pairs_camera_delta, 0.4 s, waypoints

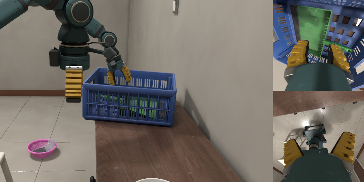R -151 5 681, -6 95 32, 15 32 -93, 87. L -71 -46 1257, 28 90 34, -95 22 20, 49. Camera 522, 6 -95 -32

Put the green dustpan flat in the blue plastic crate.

L: position x=+5 y=-67 z=-23 rotation rx=+0.5 ry=-0.3 rz=-0.3 grip=-1
